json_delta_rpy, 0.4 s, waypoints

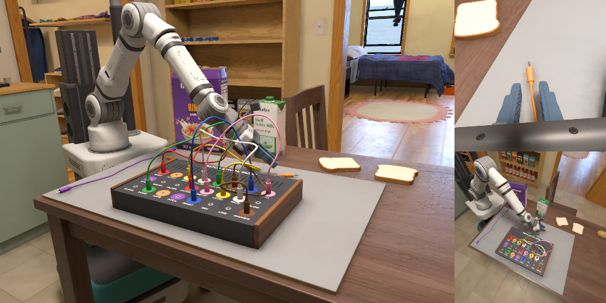R 727 204 58, 52 52 -68, 71 -71 0, 22. Base. Camera 1381 -498 392, -74 61 -30, 64 77 -3

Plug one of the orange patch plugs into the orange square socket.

{"arm": {"position": {"x": 26.8, "y": 26.2, "z": -33.3}, "rotation": {"roll": 0.8, "pitch": -0.3, "yaw": 1.3}}, "base": {"forward": -0.2, "left": 0.0, "turn_left": 0.0}}
